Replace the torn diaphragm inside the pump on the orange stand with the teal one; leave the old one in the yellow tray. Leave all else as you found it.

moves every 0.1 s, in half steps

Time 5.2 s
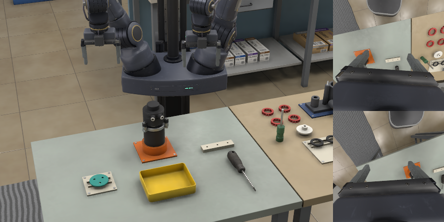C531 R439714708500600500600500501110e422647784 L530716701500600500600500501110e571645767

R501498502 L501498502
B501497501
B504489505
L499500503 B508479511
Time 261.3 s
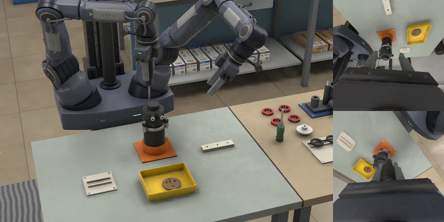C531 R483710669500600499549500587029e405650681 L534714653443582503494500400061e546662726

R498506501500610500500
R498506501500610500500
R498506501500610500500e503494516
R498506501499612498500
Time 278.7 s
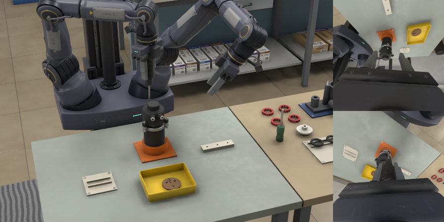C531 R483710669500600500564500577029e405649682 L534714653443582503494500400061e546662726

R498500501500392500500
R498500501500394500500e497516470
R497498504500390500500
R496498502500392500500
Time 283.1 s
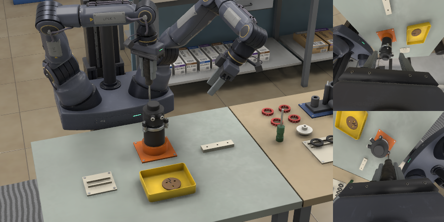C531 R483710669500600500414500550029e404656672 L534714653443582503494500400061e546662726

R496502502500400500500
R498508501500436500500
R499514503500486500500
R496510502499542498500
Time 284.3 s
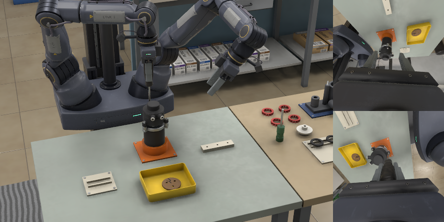C531 R483711669500600500501500600029e405651679 L534714653443582503494500400061e546662726

R498508501500610500500
R496508502500612500500
R496506502499612498500
R496506502500612500500e503492516
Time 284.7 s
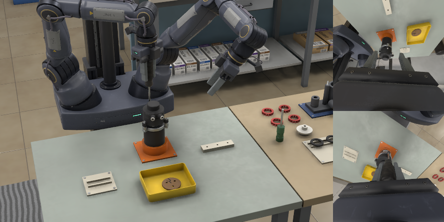C531 R483711669500600500573500569029e406648684 L534714653443582503494500400061e546662726

R498506501500612500500
R498506501500610500500
R498506501500602500500
R496506502500568500500
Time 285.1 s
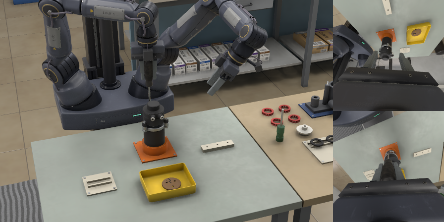C531 R483711669500600500600500497029e407646688 L534714653443582503494500400061e546662726

hold
hold
R498506501500502500500
hold
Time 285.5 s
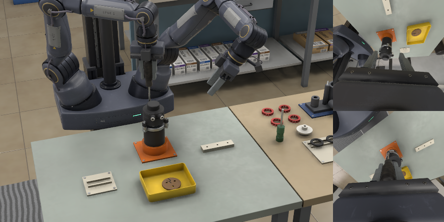C531 R483711669500600500599500486029e407646689 L534714653443582503494500400061e546662726

R496498502
R496492502499494498500
R496490502500456500500
R496494502500416500500
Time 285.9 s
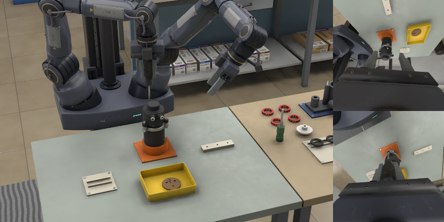C531 R483710669500600500600500508029e407646688 L534714653443582503494500400061e546662726

R498498501500396500500
R498498501500392500500
R498498501500392500500
R496498502500394500500e495514471
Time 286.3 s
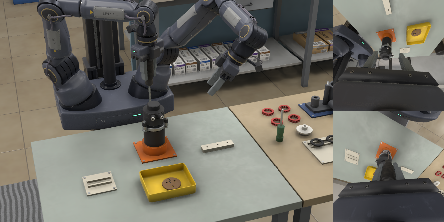C531 R483710669500600500563500578029e406648684 L534714653443582503494500400061e546662726

R496498502500394500500
R496500502500394500500
R498500501500390500500
R498498501498392501500
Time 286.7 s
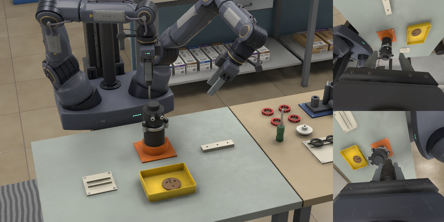C531 R483710669500600500488500599029e405651679 L534714653443582503494500400061e546662726

R496498502497392499500
R496498502499392498500
R496498502500390500500e499522467
R498498501500390500500
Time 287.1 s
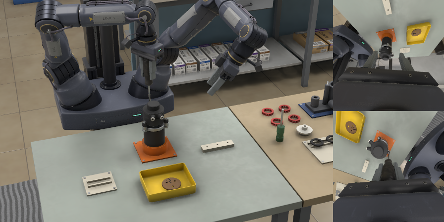C531 R483710669500600499425501567029e404654673 L534714653443582503494500400061e546661726

R498500501500394500500
R497500504500400500500
R496508502500436500500
R498514501500484500500
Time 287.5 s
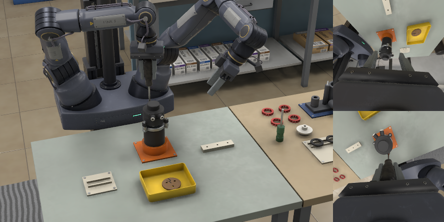C531 R483711669501600500400501505029e404658668 L534714653443582503494500400061e546661726

R498510501500542500500
R499508503500586500500
R498508501500608500500
R498508501500612500500e502486521
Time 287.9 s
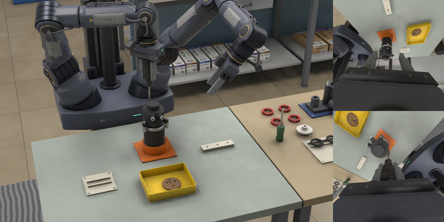C531 R483711669500600500421500562029e404655672 L534714653443582503494500400061e546661726

R498508501500612500500e501488520
R498508501500610500500e502486521
R498508501500612500500
R496508502500610500500
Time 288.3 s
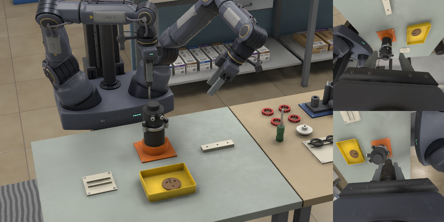C531 R483711669500600500490500599029e405652677 L534714653443582503494500400061e546662726

R496508502499610498500
R496508502499612498500
R498508501500614500500
R498508501502614499500
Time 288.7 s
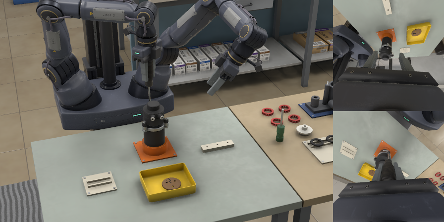C531 R483711669500600500565500576029e405649683 L534714653443582503494500400061e546662726

R498508501502612499500
R498508501500614500500
R498508501500612500500e505494515
R496506502500606500500e502494513
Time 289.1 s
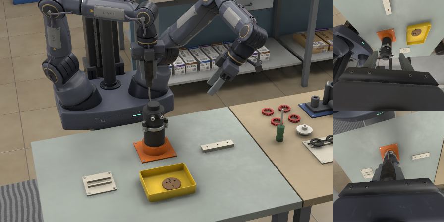C531 R483711669500600500600500506029e407647687 L534714653443582503494500400061e546662726

R496498502499568498500
R496490502500518500500
R498488501500464500500
R498490501500418500500
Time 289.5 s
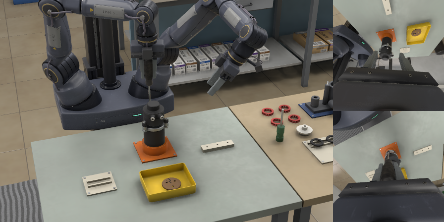C531 R483710669500600500600500499029e407646688 L534714653443582503494500400061e546662726

R496498502500396500500
R496500502500392500500
R496500502500392500500
R498498501500392500500
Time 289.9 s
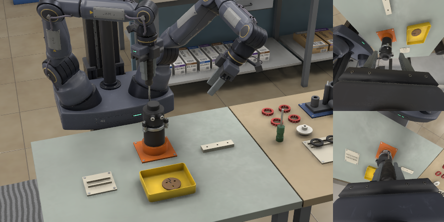C531 R483710669500600500571500571029e406648684 L534714653443582503494500400061e546661726

R496498502500392500500
R496498502500390500500
R498498501500392500500e497516470
R498498501497392499500
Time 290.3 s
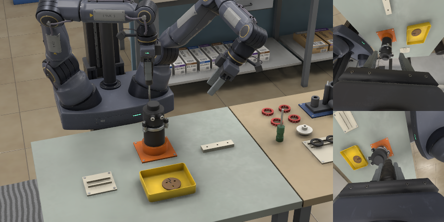C531 R483710669500600500488500599029e405651679 L534714653443582503494500400061e546661726

R498500501497390499500
R496500502500390500500
R496498502500392500500
R496498502500394500500e501524470
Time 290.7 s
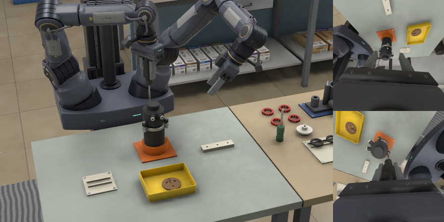C531 R483710669500600499420501560029e404654674 L534714653443582503494500400061e546661726

R496500502498390501500
R498500501500398500500
R499508503500438500500
R497516504500476500500
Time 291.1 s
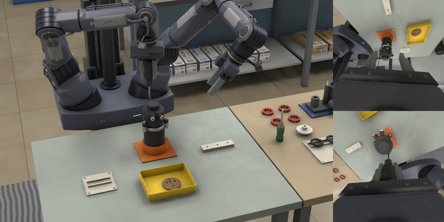C531 R483711669500600500400500505029e404658669 L534714653443582503494500400061e546662726

R496510502
hold
hold
R498508501
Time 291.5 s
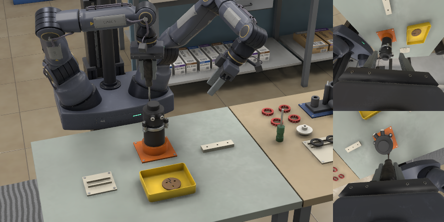C531 R483711669500600500400500504029e404658668 L534714653443582503494500400061e546662726

R498508501500508500500
R498508501500534500500
R498508501500564500500
R498508501500578500500
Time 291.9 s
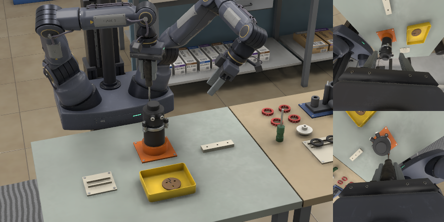C531 R483711669500600499404500527029e404657670 L534714653443582503494500400061e546662726

R498508501500578500500
R498508501502562499500
R496508502500542500500e498498501
R496508502499532498500e497498499
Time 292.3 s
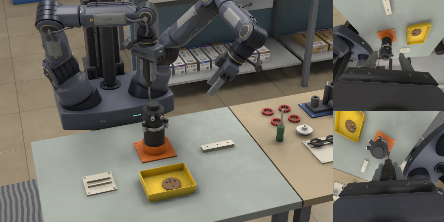C531 R483711669500600499424500564029e404655673 L534714653443582503494500400061e546662726

R498508501500530500500
R497508499502530499500
R497508499502530499500
R498508501500530500500
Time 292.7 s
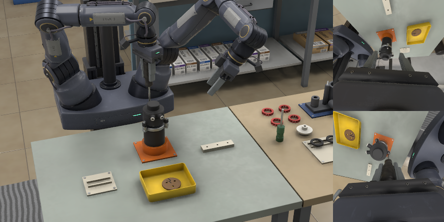C531 R483711669500600500438500578029e404654674 L534714653443582503494500400061e546661726

R498508501500528500500
R496508502500528500500
R496508502499530498500
R498508501500530500500
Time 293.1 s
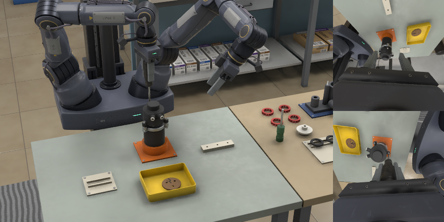C531 R483711669500600499454501589029e404653676 L534714653443582503494500400061e546661726

R498508501500530500500
R498508501500530500500
R498508501500530500500
R498508501500530500500
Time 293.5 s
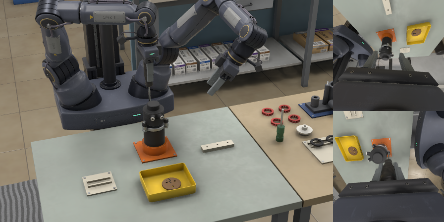C531 R483711669500600499474501597029e405652677 L534714653443582503494500400061e546661726

R498508501500530500500
R496508502499530498500
R496508500501530497500
R498498501500500500500
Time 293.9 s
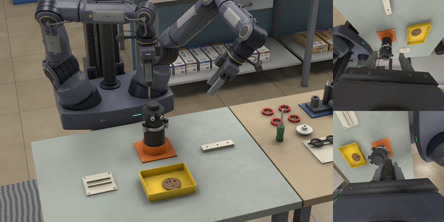C531 R483711669500600499491501600029e404651678 L534714653443582503494500400061e546661726

hold
hold
hold
hold
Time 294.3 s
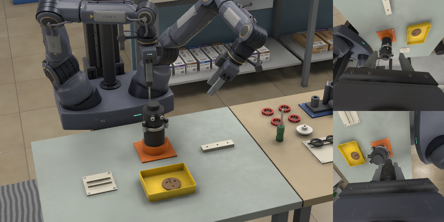C531 R483711669500600499486501599029e405651678 L534714653443582503494500400061e546661726

R496486502
R493476504502496499500
R478478511502484499500
R462486514500472500500
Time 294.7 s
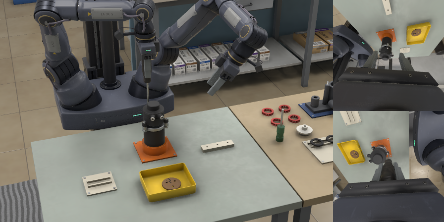C531 R480707670500600500478500598029e403650679 L534714653443582503494500400061e546661726

R449492496500464500500
R446496471500462500500
R456498446500464500500
R472498429500464500500
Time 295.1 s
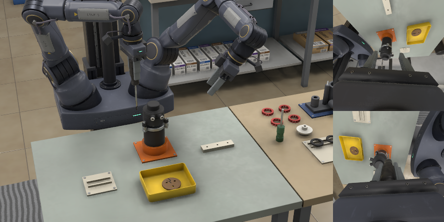C531 R471707664500600500455500589029e394650679 L534714653443582503494500400061e546661726

R493500423500462500500
R512500429498462501500
R527502455498462501500
R537504484499462498500
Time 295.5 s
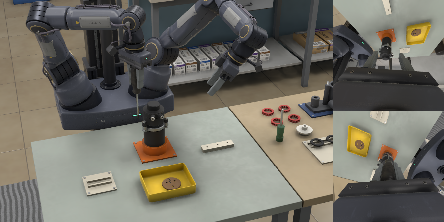C531 R474707649500600500429500571029e398655672 L534714653443582503494500400061e546661726

R530504498499462498500
R519504502498462501500
R506500504500450500500e506516481
R499498503499436498500
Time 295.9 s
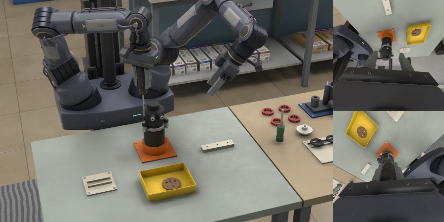C531 R478708649500600500412500547029e402658668 L534714653443582503494500400061e546661726

R496500500499430498500
R498500501500434500500
R499504503500460500500
R498510501500484500500
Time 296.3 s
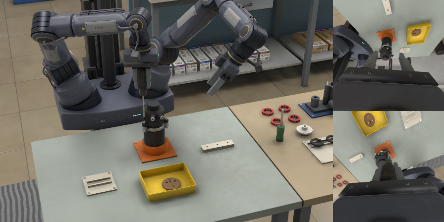C531 R478709649500600500400500505029e402660666 L534714653443582503494500400061e546661726

R496510502
R496510502
hold
hold
hold
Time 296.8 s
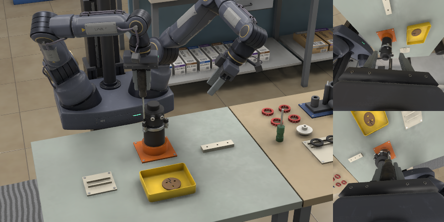C531 R478710649500600500400501504029e401661665 L534714653443582503494500400061e546661726

R498504501500546500500
R499506503500590500500
R499506503500610500500
R498506501500610500500e503488516
